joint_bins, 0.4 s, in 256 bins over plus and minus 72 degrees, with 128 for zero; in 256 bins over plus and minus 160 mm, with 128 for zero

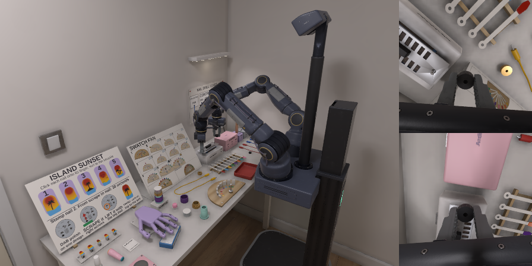R joints 8 57 30 72 -49 69 -69, 581 -133 931, 0 0 -100, -97 -24 0, 24. L joints -12 53 3 80 -27 55 67, 549 87 912, 0 0 -100, -59 81 0, 25. Torso joints 556. Base. Camera -295 1213 1595, 56 -74 -37, -80 -59 -3

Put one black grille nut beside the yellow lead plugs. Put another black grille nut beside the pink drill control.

132 120 116 133 138 121 184 0 150 110 133 163 112 109 80 0 128 128 128 128
